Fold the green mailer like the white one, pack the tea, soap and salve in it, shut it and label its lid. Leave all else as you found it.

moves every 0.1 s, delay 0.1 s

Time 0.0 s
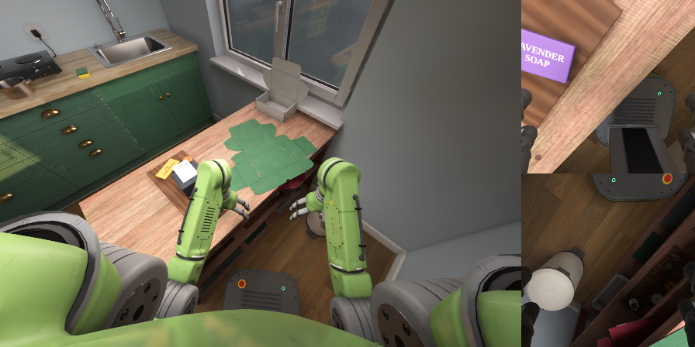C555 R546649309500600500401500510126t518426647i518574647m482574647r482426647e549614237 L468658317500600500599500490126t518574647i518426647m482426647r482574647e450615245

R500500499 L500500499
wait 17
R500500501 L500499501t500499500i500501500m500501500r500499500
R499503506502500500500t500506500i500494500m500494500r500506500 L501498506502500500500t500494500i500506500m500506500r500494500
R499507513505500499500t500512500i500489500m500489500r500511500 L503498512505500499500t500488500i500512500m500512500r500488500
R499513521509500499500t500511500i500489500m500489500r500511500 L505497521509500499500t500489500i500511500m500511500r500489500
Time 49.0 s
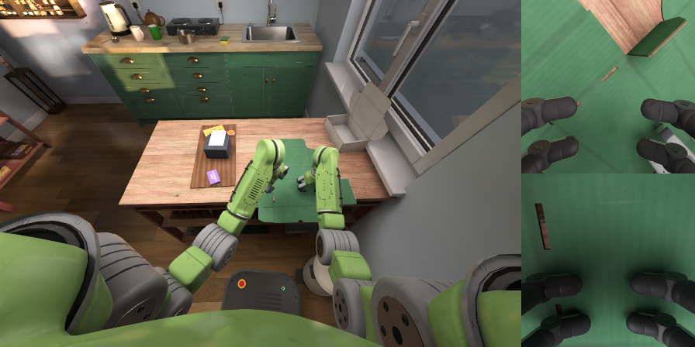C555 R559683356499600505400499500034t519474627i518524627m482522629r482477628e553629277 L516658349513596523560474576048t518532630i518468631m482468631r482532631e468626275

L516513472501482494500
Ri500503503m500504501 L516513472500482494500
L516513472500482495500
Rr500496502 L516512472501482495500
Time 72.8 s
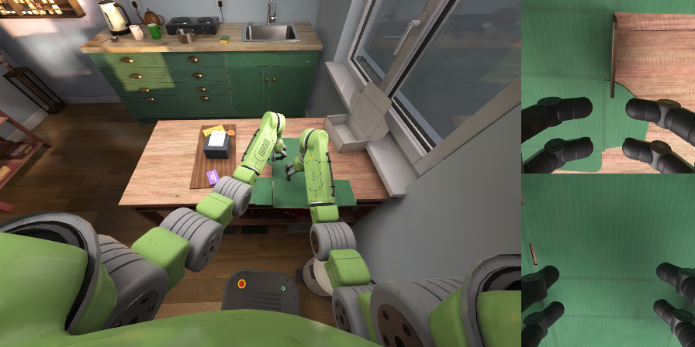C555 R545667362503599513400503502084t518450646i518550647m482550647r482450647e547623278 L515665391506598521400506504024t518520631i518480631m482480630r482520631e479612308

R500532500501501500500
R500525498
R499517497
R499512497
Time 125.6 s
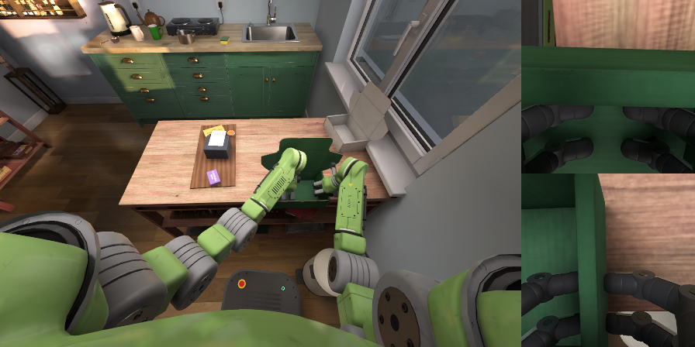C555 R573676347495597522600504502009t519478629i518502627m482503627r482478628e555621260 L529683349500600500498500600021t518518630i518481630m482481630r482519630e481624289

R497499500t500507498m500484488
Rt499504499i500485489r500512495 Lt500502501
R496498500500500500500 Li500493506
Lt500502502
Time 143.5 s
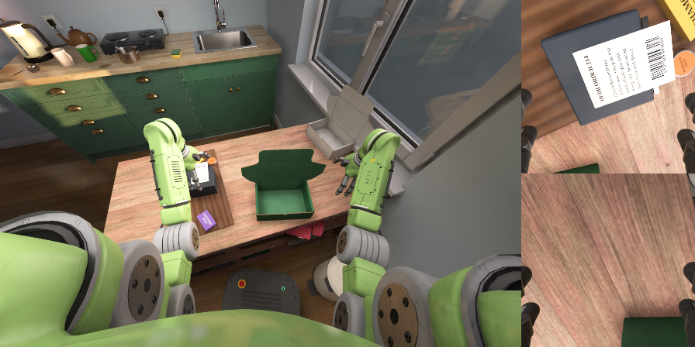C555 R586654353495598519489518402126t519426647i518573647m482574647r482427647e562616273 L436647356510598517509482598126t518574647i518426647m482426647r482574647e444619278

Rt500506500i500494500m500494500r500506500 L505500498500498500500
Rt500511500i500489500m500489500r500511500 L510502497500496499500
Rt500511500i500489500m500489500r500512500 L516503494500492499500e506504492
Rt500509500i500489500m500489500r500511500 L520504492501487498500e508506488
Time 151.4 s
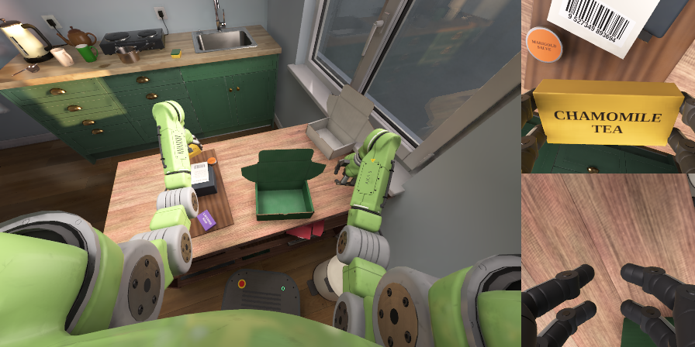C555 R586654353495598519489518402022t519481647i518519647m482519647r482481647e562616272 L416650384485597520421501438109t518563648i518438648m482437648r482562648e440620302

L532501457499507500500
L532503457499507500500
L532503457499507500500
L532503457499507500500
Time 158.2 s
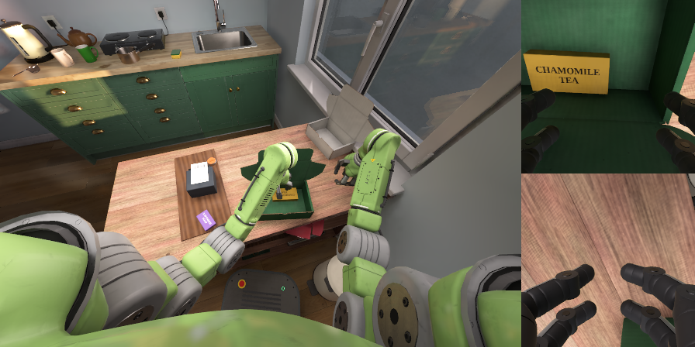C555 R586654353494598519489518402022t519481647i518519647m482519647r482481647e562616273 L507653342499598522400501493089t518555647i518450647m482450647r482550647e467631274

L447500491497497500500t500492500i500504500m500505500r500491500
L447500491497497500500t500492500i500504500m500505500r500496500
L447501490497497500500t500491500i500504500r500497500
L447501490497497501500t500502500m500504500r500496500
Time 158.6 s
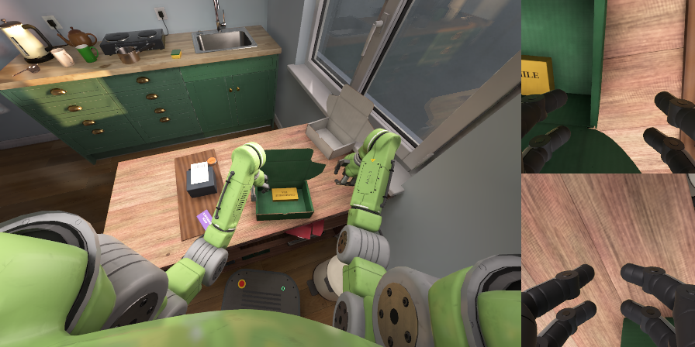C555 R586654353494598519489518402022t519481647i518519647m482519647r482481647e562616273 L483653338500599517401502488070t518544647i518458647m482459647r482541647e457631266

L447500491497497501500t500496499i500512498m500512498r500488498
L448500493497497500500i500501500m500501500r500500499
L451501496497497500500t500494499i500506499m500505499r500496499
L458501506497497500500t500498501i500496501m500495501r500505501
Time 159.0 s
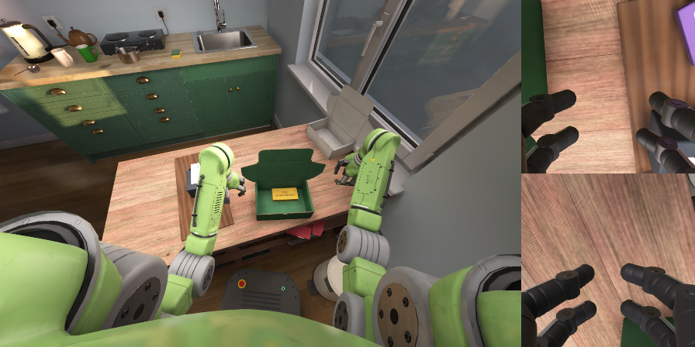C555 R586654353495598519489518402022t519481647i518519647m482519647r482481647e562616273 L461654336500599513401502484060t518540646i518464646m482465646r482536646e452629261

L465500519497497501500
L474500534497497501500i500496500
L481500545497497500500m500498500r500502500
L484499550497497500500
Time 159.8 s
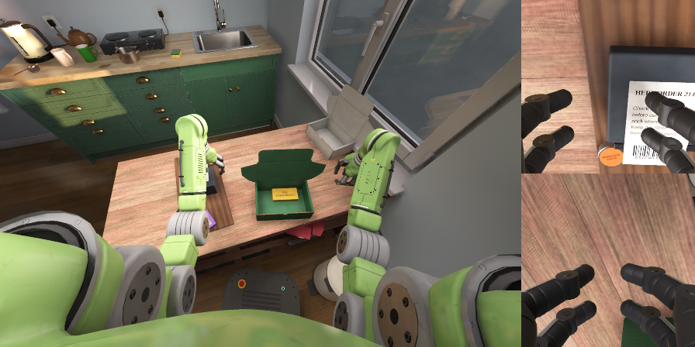C555 R586654353495598519489518402022t519481647i518519647m482519647r482481647e562616272 L443654370500600503403501476062t518539646i518461646m482461647r482539647e447620296

L485499550498498500500
L486501547499498500500
L488503543500498500500
L491503532
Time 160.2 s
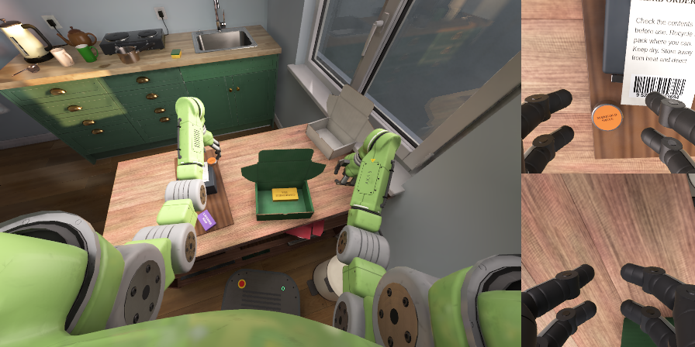C555 R586654353495598519489518402022t519481647i518519647m482519647r482481647e562616272 L437655388500600499404500473062t518539646i518461646m482461647r482539647e444608315

L495503520502499500500
L498502509
hold
hold
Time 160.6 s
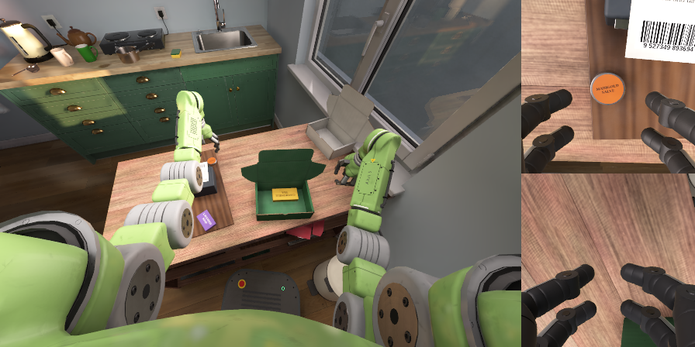C555 R586654352495598519489518402022t519481647i518519647m482519647r482481647e562616272 L435656396500600499404500472062t518539646i518461646m482461647r482539647e443604319

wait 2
L500499499
hold
L501499499
hold
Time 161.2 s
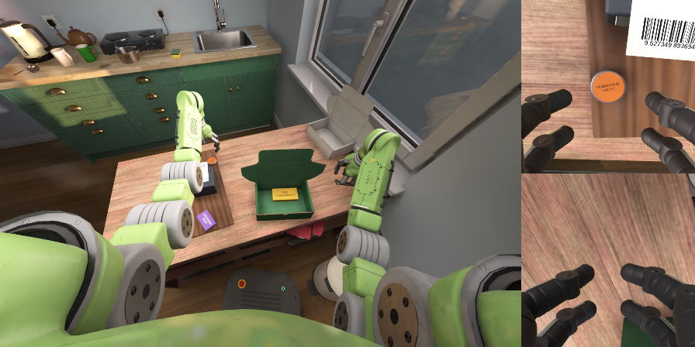C555 R586654353495598519489518402022t519481647i518519647m482519647r482481647e562616272 L435656396500600500404500472062t518539646i518461646m482461647r482539647e443604319

hold
hold
L500504498
L500511498
L500521498
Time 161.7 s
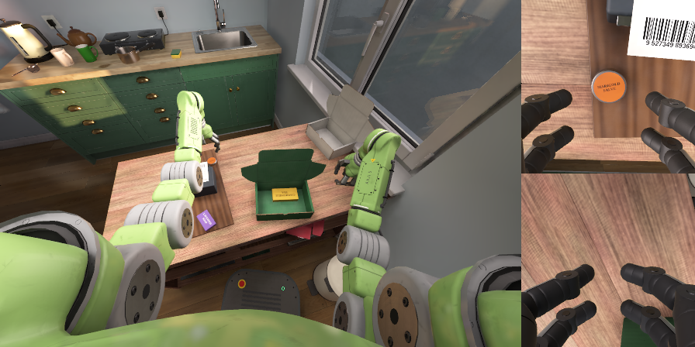C555 R586654353495598519489518402022t519481647i518519647m482519647r482481647e562616272 L435658396500600500404500472062t518539646i518461646m482461647r482539647e443605319

L499528498
L499530498
L500528498
L500523498
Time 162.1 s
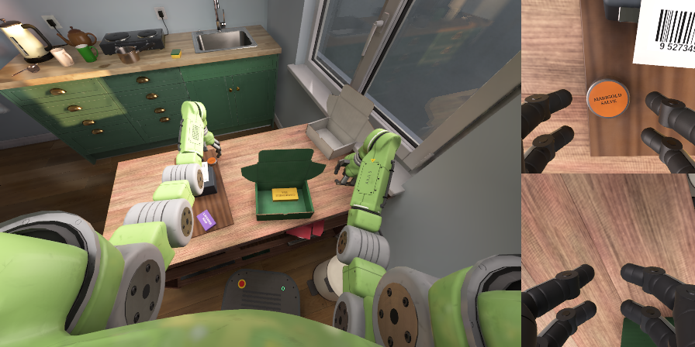C555 R586654353495598519489518402022t519481647i518519647m482519647r482481647e562616272 L435670396500600500404500472062t518539646i518461646m482461647r482539647e443607318

L500517499
L500511499
L500507498
L500503498
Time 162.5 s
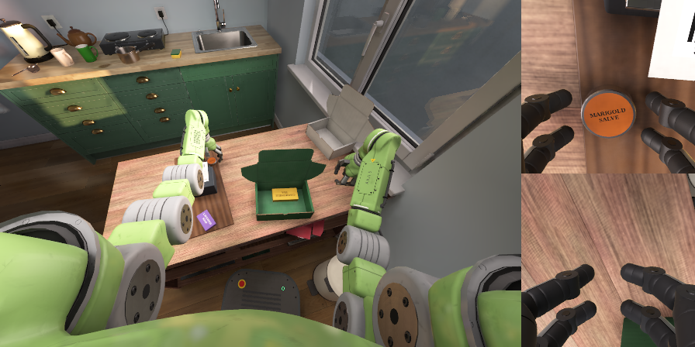C555 R586654353495598519489518402022t519481647i518519647m482519647r482481647e562616272 L435677396500600500404500472062t518539646i518461646m482461647r482539647e443607319

hold
L500499499
Lt500497500i500503500m500503500r500497500
Lt500492500i500508500m500508500r500492500
Lt500488500i500512500m500512500r500488500
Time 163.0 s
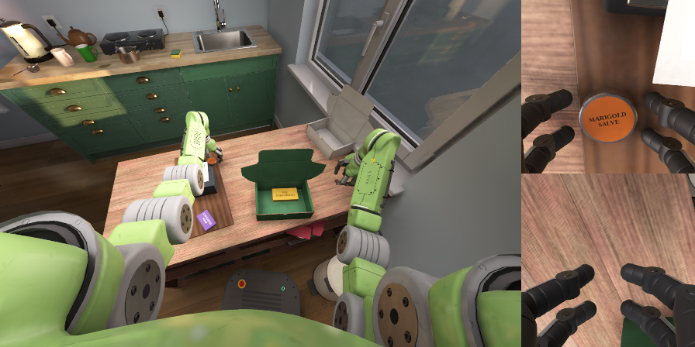C555 R586654353495598519489518402022t519481647i518519647m482519647r482481647e562616272 L435677396500600500404500472056t518536646i518464646m482463647r482537647e443607319

Lt500488500i500512500m500512500r500488500
Lt500496500i500504500m500504500r500496500
Lt500496499i500507499m500508498r500492498
Lt500492498i500512497m500512497r500488497
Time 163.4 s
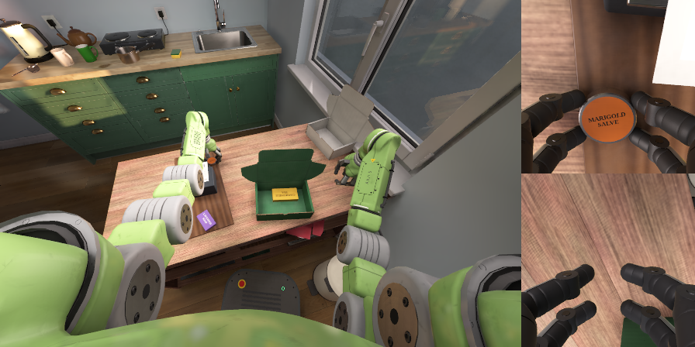C555 R586654353495598519489518402022t519481647i518519647m482519647r482481647e562616272 L435678396500600500404500472037t518527646i518473646m482475646r482525646e443607319

Lt500494499i500509498m500508498r500492498
Lt500494499i500508498
Lt500493498i500510497m500507498r500493498
L500498498t500491497i500512496m500509497r500491497
L500493498
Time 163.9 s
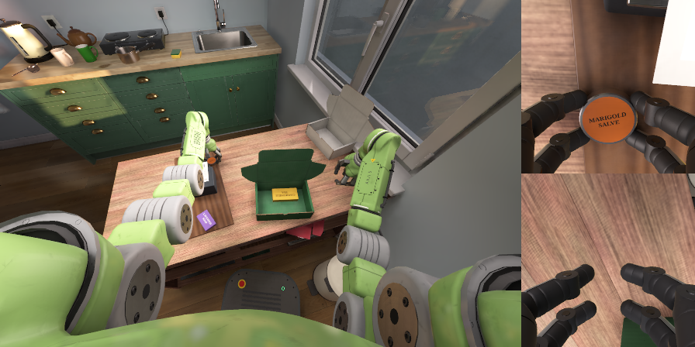C555 R586654353495598519489518402022t519481647i518519647m482519647r482481647e562616272 L435677396500600500404500472035t519526646i518474646m482477646r482523646e443607319

L500488498i500512497
L500481498
L500475499
L500477499i500513496m500510497r500490497
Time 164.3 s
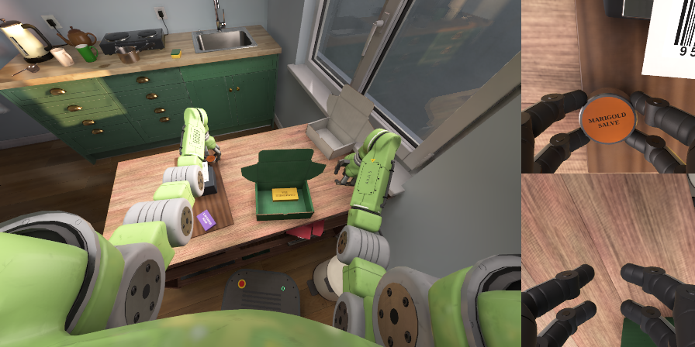C555 R586654353495598519489518402022t519481647i518519647m482519647r482481647e562616272 L435669396500600501404500472035t519525646i518474646m482477645r482523645e443608318

L500483498i500512497m500509498r500492498
L500484498
L500480499
L501472497500502500500
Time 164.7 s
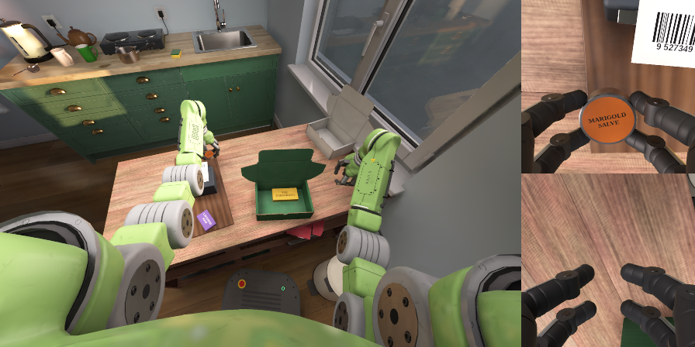C555 R586654353495598519489518402022t519481647i518519647m482519647r482481647e562616272 L435661396500600500404500472035t519525646i518474646m482477646r482523645e443606318

L503465493500504500500
L507470485499507500500i500513496m500510497r500490497
L512480477499511501500t500490497i500515495m500512496r500488496
L516491470499515500500t500488497i500517495m500514496r500486496
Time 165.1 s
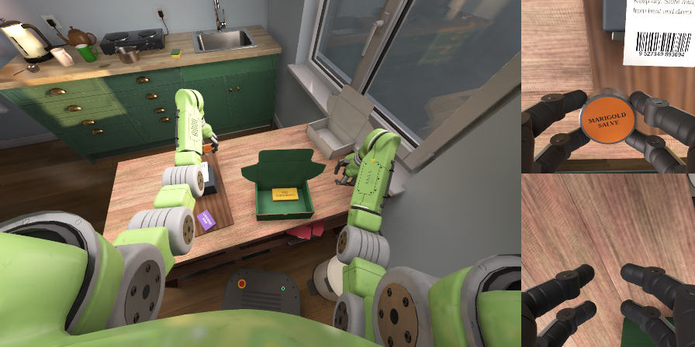C555 R586654353495598519489518402022t519481647i518519647m482519647r482481647e562616272 L438651390500600501402500482035t519525646i518474646m482477646r482523645e445608315

L518498466499518500500t500487496i500518494m500515495
L519501464499520500500
L519502464499520500500
L519502464499519500500
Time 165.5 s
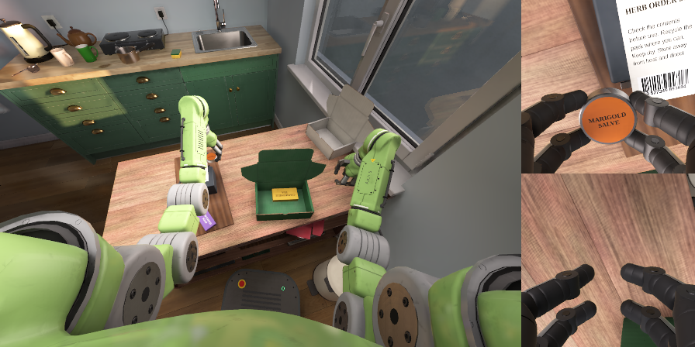C555 R586654353495598519489518402022t519481647i518519647m482519647r482481647e562616272 L446651376500600501400500509034t519525646i518475646m482478645r482522645e448614303

L519503464499519500500
L519502464499520500500
L519502463499520500500
L519502463499520500500
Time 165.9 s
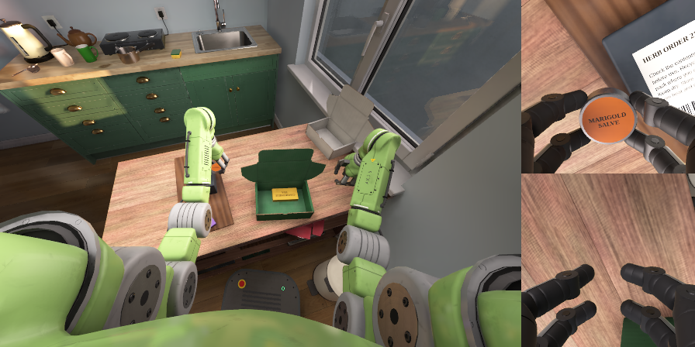C555 R586654353495598519489518402022t519481647i518519647m482519647r482481647e562616272 L454652359500600501408499540034t519525646i518475646m482478645r482522645e452617289

L519503464499520500500
L519503464499519500500
L519502464499519500500
L519502464499520500500
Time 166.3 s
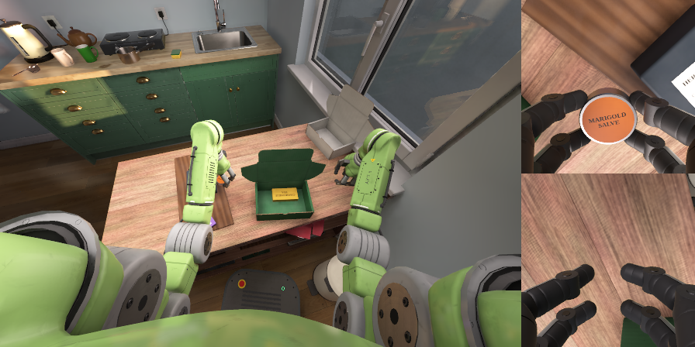C555 R586654353495598519489518402022t519481647i518519647m482519647r482481647e562616273 L461652347500600501421499561034t519525646i518475646m482478645r482522645e453618274

L519503464499520500500
L520502467499519500500
L522502472499519500500
L527502482499519500500
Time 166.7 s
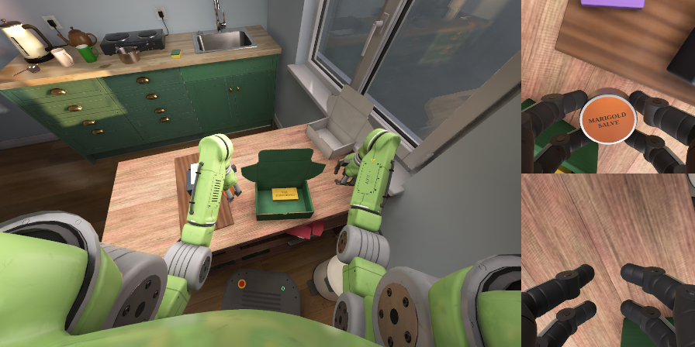C555 R586654353495598519489518402022t519481647i518519647m482519647r482481647e562616273 L470653333499600501441499581034t519525646i518475646m482478645r482522645e454618263

L532501491499519500500t499490497i501515496m501511497r501489497
L535500499499519499500t499492498i501512497m501508498r501492498
L537500504499520499500i501512497m501508498r501492498
L538500505500519499500t500491497i501513496m501509497r501491497
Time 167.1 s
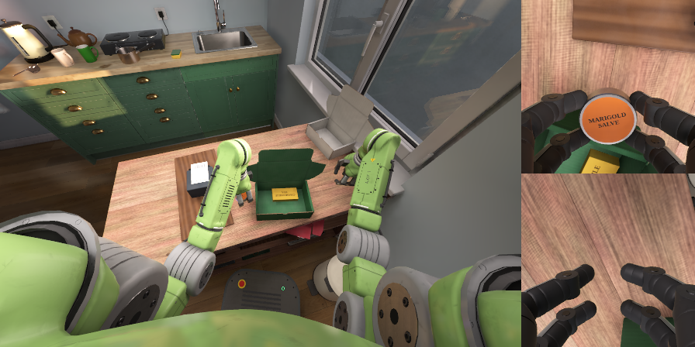C555 R586654353495598519489518402022t519481647i518519647m482519647r482481647e562616273 L487654332499600500470500595035t518525646i518474646m482477646r482523646e457617265

L538499505500518499500t500489497i501515496m501512497r501488497
L537500505500517500500t500488496i501517495m501514496r501486496
L535500505501515500500i501518494m501515495r501486495
L527502504501510499500t499487496i501518495m501514495r501486495
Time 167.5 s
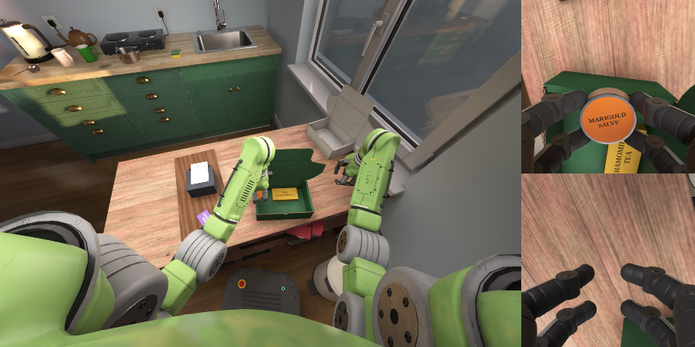C555 R586654353495598519489518402022t519481647i518519647m482519647r482481647e562616273 L501654334499600500491500600034t519525646i518475646m482478646r482522646e464616272

L518502503500505499500i501518495m501514495r501486495
L509501500500502499500
Lt500492498i501512497m501508498r501492498
Li501512497m501508498r501493498
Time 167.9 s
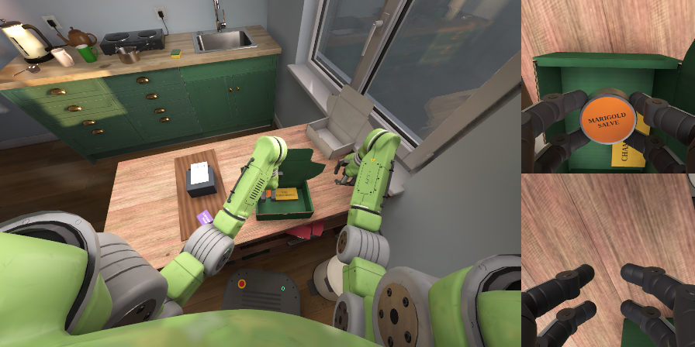C555 R586654353495598519489518402022t519481647i518519647m482519647r482481647e562616273 L506655335499600500497500600034t518525646i518474646m482477646r482522645e466617274

Li501512497m501508498r501492498
Lm501509497r501492497
L499499500
L499503500
L499509499e499504499
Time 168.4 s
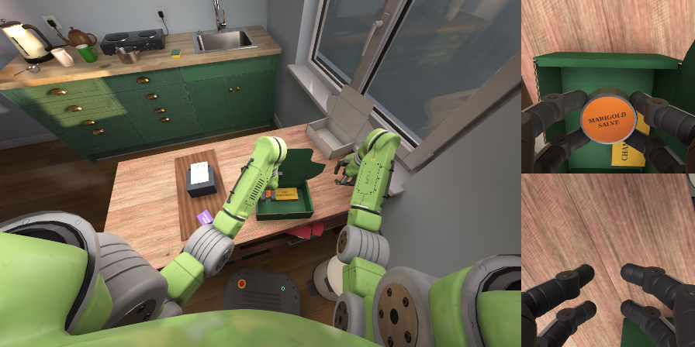C555 R586654353495598519489518402022t519481647i518519647m482519647r482481647e562616273 L506655335500600500496500600035t519525646i518474646m482477646r482523645e466617274

L498519498e498507496
L498529498
L498535498i501512497m501508498r501492498
L499534499t499491497i501513496m501509498r501491498
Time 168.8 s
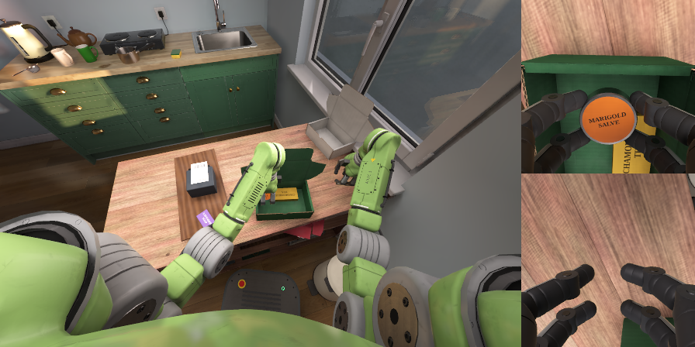C555 R586654353495598519488518402022t519481647i518519647m482519647r482481647e562616273 L506664335499600500496500600035t519525646i518474646m482477645r482523645e465622272

L499530499t499489497i501515496m501511497r501489497
L500523499t500488496i501517495m501513496r501487496
L499516499t500487495i501518494m501515495r501486495
L499510498t500491497i501512497m501508498r501492498
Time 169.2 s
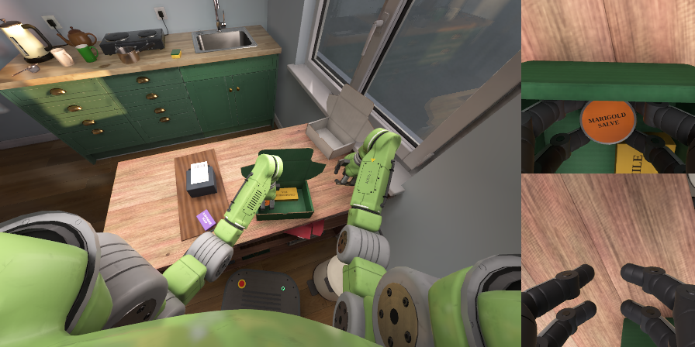C555 R586654353495598519489518402022t519481647i518519647m482519647r482481647e562616273 L506676335500600500496500600034t519525646i518475646m482478646r482522645e465627271

R499499499 L499505499t500496499i500506498m500504499r500496499
Lt500500501i500501500m500501500r500500501
Lt500501500i500499500m500499500r500501500
Lt500501500i500499500m500498500r500501500
